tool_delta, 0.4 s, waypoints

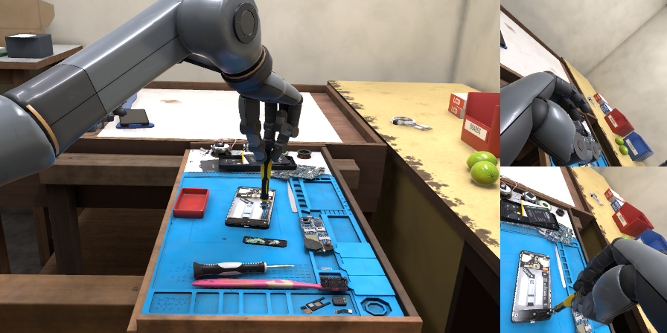R 31 224 651, 5 100 4, 62 -7 78, 3, tips 17 34 123, 24 56 125, 6 53 124, -14 43 56. L -221 193 743, 100 2 -6, -6 5 -100, 43, tips 17 -17 124, 26 -76 125, 6 -76 125, -13 -40 67. Camera 353, 1 36 93, 100 -3 0

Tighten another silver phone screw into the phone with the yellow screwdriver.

R500502499498506432497t502511496i500493497m500497498r500500500 L500500500t500500500i500500500m500500500r500500500
